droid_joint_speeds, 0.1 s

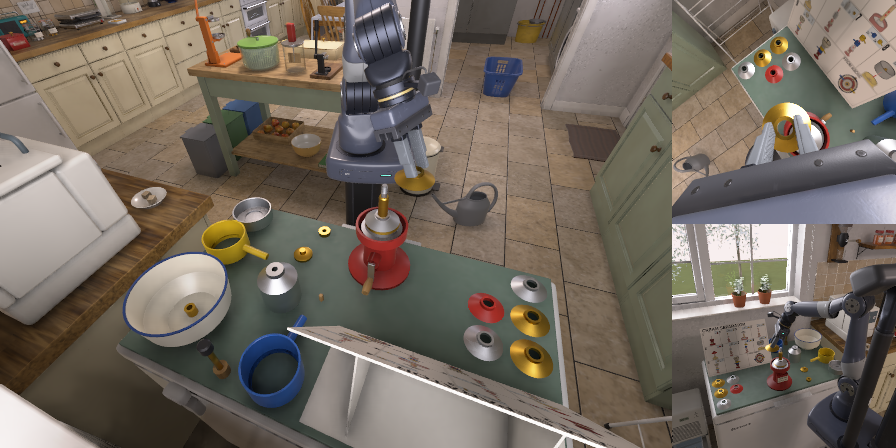R joints -8 15 93 23 56 123, 487 131 315, 25 36 -90, 82 -57 0, 29. Torso joints 580. Base. Camera 991 58 645, -71 -12 -69, -12 99 -5

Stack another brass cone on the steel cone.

[0.44, -0.03, 0.06, 0.12, 0.17, -0.46, 1.00, 0.000, 0.000, 0.000, 0.00]
